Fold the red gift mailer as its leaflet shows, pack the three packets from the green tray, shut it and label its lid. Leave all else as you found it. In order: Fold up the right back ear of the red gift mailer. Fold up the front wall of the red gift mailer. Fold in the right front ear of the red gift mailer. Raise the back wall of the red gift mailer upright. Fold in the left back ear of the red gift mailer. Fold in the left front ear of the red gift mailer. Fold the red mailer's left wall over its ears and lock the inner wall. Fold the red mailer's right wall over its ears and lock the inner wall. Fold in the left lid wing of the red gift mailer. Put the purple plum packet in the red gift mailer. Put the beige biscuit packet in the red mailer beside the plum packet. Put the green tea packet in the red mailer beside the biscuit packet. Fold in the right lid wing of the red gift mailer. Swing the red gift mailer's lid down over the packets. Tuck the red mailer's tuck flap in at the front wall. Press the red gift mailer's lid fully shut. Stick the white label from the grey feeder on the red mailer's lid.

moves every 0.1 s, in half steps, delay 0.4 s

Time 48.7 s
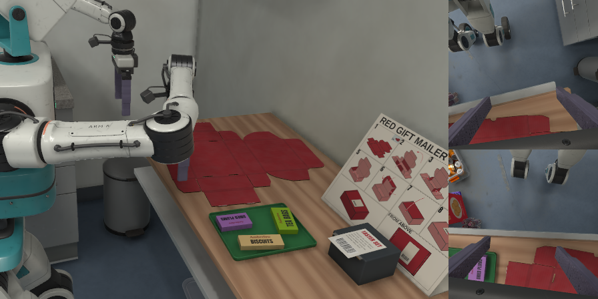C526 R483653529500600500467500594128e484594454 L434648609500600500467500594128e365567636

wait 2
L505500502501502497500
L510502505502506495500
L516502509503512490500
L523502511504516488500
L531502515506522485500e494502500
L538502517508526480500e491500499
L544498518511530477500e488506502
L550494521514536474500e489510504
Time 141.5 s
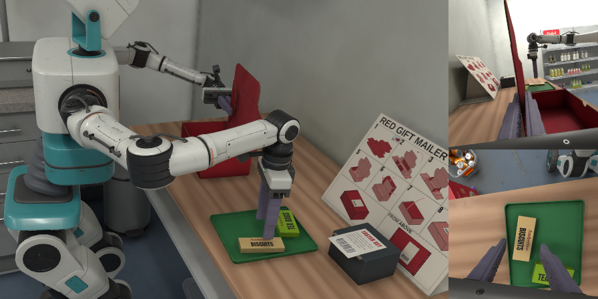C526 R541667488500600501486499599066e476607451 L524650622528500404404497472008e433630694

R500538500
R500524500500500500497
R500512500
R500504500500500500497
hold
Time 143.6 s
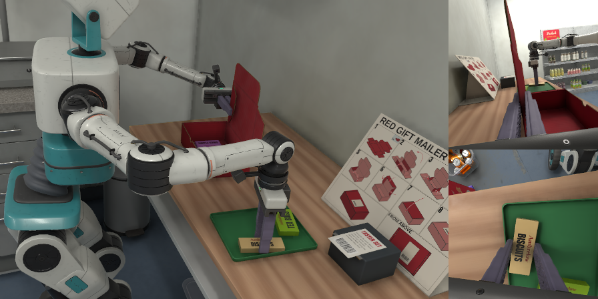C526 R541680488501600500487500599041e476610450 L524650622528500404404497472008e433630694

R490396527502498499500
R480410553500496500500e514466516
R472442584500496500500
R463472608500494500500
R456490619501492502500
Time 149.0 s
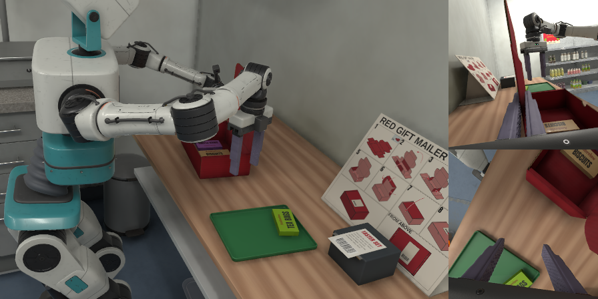C526 R534658538500600501578500563074e494594474 L524650622528500404404497472008e433630694

R566522435497536499500
R548530454497520499500
R528534476499506498500
R511524490
hold
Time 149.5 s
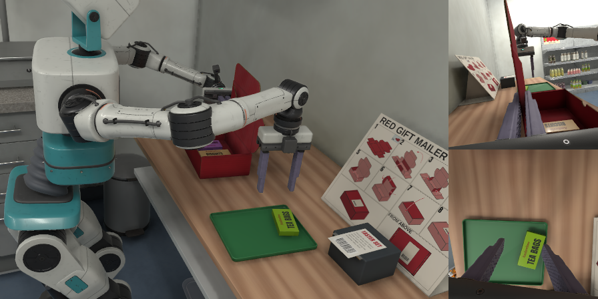C526 R554661518500600501599500515074e494597473 L524650622528500404404497472008e433630694

hold
hold
hold
hold
R500530506500500500497
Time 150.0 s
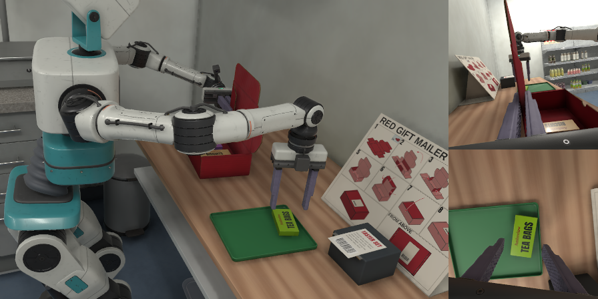C526 R559667513500600500600500510074e495600473 L524650622528500404404497472008e433630694

R499556511
R501560508
R501546504e503508503
R500530500500500500497e503504503
R500516500
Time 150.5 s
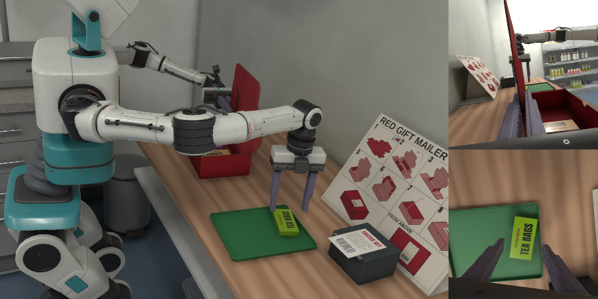C526 R559674514500600500600500510072e496602474 L524650622528500404404497472008e433630694

R500508500500500500497
hold
R498504501500500500497
hold
R498504501501500502497
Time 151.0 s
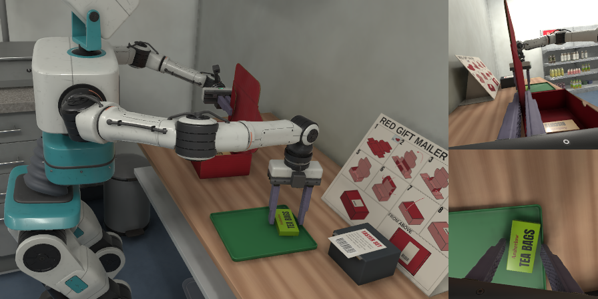C526 R559680515501600500600499510065e496604474 L524650622528500404404497472008e433630694

hold
R497504499501500502497
hold
R497504499499500503497
hold
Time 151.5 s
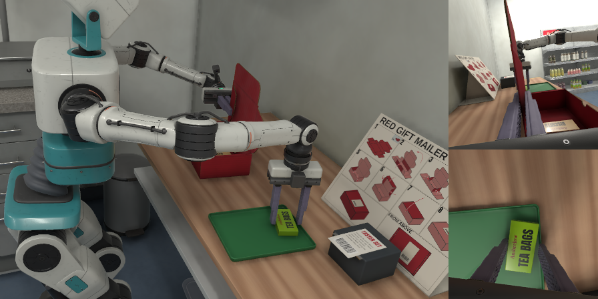C526 R559680515501600500600499510059e496604474 L524650622528500404404497472008e433630694

R500504500500500500497
hold
hold
R498458501
R493412505499496503500
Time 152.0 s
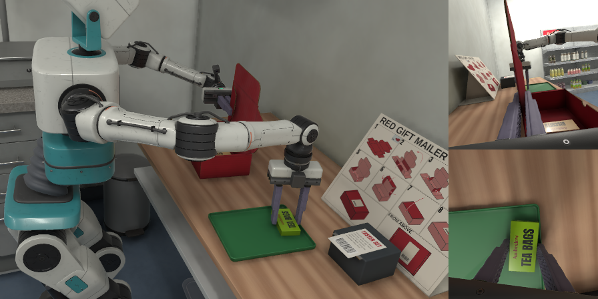C526 R559680515501600500600499510053e496604474 L524650622528500404404497472008e433630694

R477394521500472500500
R459410540500444500500
R436442560500422500500
R419472577500412500500e494480500
R411490584498408501500
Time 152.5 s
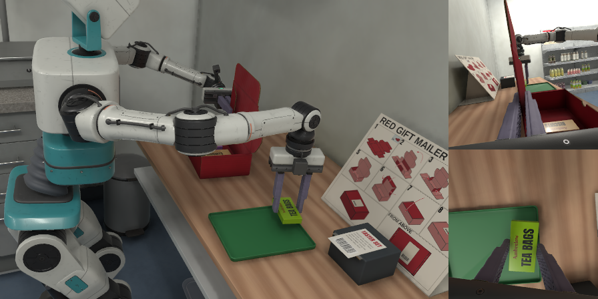C526 R557665517500600500598500518053e495599474 L524650622528500404404497472008e433630694

R407494587499406503500
R408496589501406502500
R411498592501406502500
R422498599501406502500e523486555
R438498608501412502500e528486575
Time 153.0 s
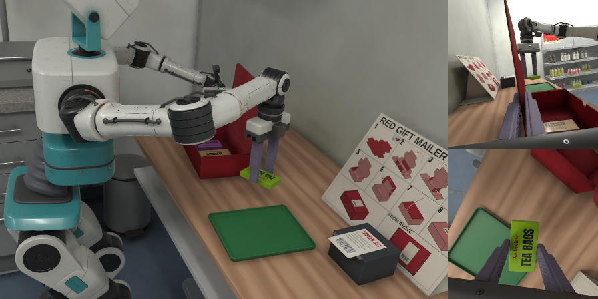C526 R533656539501600499547500589053e494594474 L524650622528500404404497472008e433630694

R458500612501436502500e529490589
R473504613501464502500e525492602
R483516610501484502500
R489536597
R496566569
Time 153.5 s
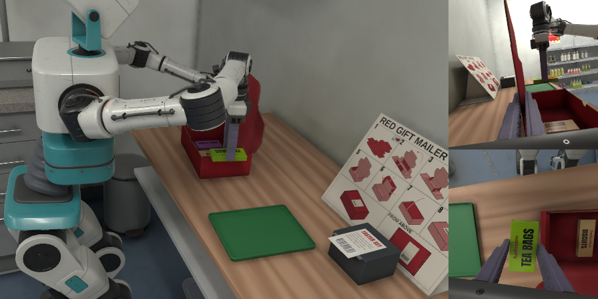C526 R517656564501600500477500597053e500591491 L524650622528500404404497472008e433630694

R501590540
R503584516
R503564503
R502542499
R500526500502500499500
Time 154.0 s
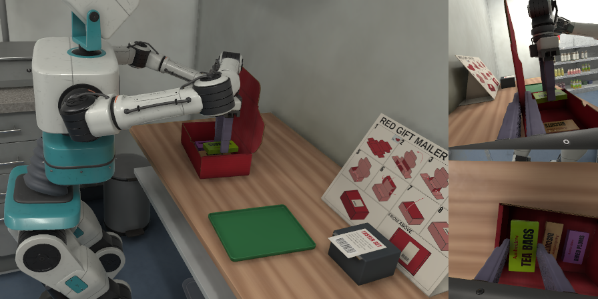C526 R515669586499600499470501596053e505596513 L524650622528500404404497472008e433630694

R500512500
R501504497
hold
hold
R500502500500500500509
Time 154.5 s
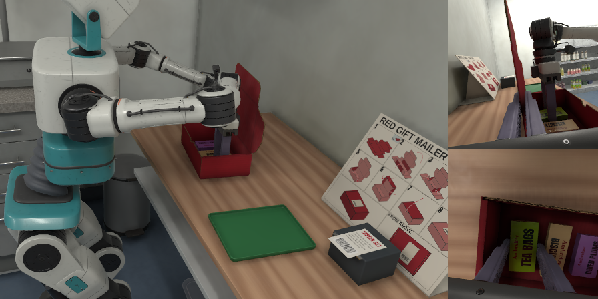C526 R515680587500600500470500596053e506602513 L524650622528499404404497472008e433630694

hold
hold
hold
hold
hold
R498492501
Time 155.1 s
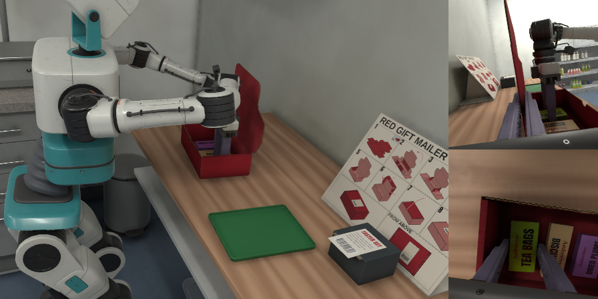C526 R515680587500600501470499596062e506602513 L524650622528499404404497472008e433630694

R495454498e494468500
R492414494
R492396484
R496404465
R511430435503504501500
R525456413510512503497
R526476421523528507500
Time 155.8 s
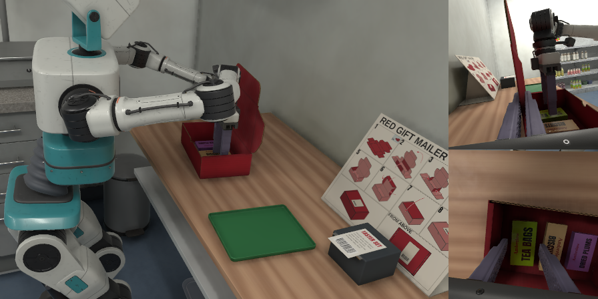C526 R514665585500600501470499596062e504594510 L524650622528499404404497472008e433630694

R522486442536544511500
R517488452541552515500e458532379
R517488452543552519497
R517486452542550524500
R520486453541548528497
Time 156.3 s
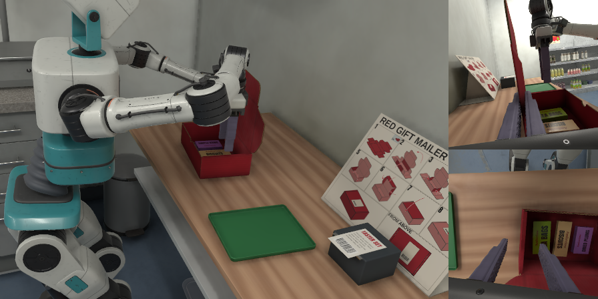C526 R519653567498598518490482598059e499595483 L524650622528499404404497472008e433630694

R525482457541544532500
R534480463542542536500
R546478480542540541500
R556478496540538543497
R560478513539534546500
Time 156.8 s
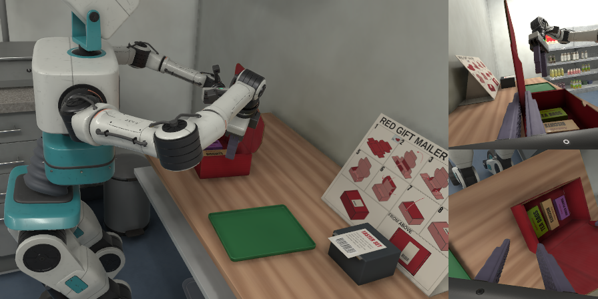C526 R523650555494584553537452580053e483606457 L524650622528499404404497472008e433630694

R560478521540530548500
R560478526540526549500
R558476527539522552500e531520529
R557476529540518554500
R554476532540514554500
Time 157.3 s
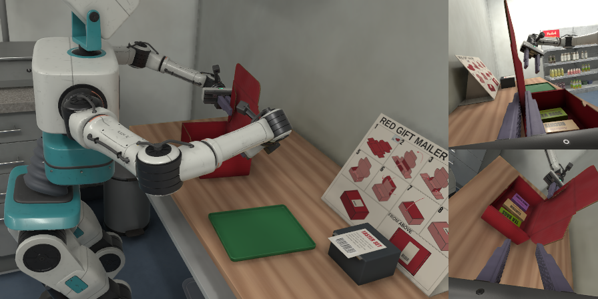C526 R537643553491554584579453539050e482614455 L524650622528500404404497472008e433630694

R544478546537510553500
R528480562531506546500
R507488563518504528500
R494494551507502508500
R493498528
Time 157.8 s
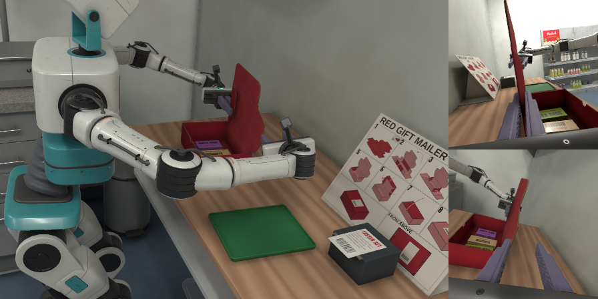C526 R552637561489514598599490513050e492622466 L524650622528499404404497472008e433630694

hold
R498500501
hold
R494500500
R469498496500494500500
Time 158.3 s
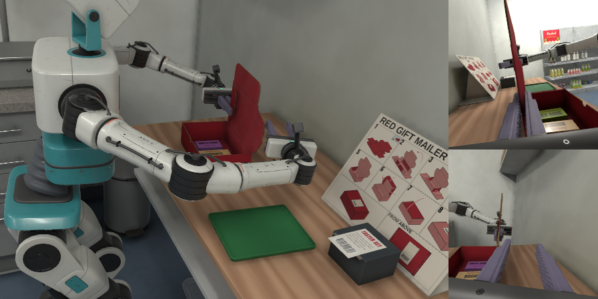C526 R554635573489501599599506511050e495625471 L524650622528499404404497472008e433630694

R439498494500488500500
R429496508502476499500e499494496
R431496528503468501500
R441496550501476502500
R452498563500490500500
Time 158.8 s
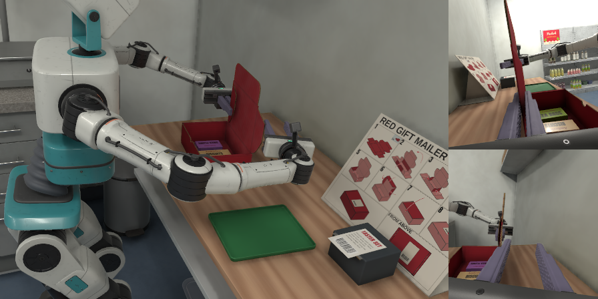C526 R549635573487501599599506513049e493625468 L524650622528499404404497472008e433630693

R472498571
R488500574500498500473
R497500554
R501502527
hold
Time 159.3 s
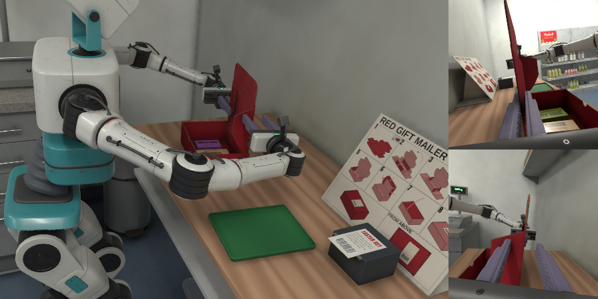C526 R534634583471500596595506529049e496625473 L523650622526499403403498474009e433630693

hold
hold
R502500499500502500477
hold
hold
